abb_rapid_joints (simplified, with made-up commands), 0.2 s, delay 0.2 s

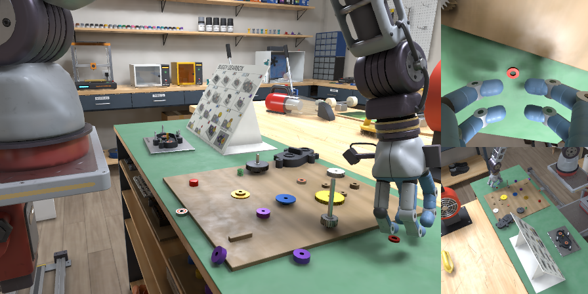R joints 23 49 105 -33 19 -12, 745 -276 26, 9 -24 -97, 94 34 0, 24, tips 18 -20 131, 18 20 131, -18 19 131, -18 -19 131. Torso joints 520. Base. Camera 288 -566 289, 39 88 -27, 91 -41 0
MoveAbsJ [23.2,49.1,104.5,-33.5,19.2,-12.3], v10, fine, tool0;
g_MoveTo 23.5;
Set_thumb [18.4,-20.0,130.7];
Set_index [18.4,19.6,130.6];
Set_middle [-18.4,19.4,130.7];
Set_ring [-18.4,-19.0,130.7];
Set_torso [519.9];
Set_base [0.0,0.0,0.0];

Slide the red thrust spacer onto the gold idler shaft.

MoveAbsJ [23.3,51.5,104.0,-36.9,17.6,-8.8], v80, fine, tool0;
g_MoveTo 23.4;
Set_thumb [18.3,-20.3,130.6];
Set_index [18.4,19.5,131.0];
Set_middle [-18.4,19.4,131.1];
Set_ring [-18.4,-19.5,131.1];
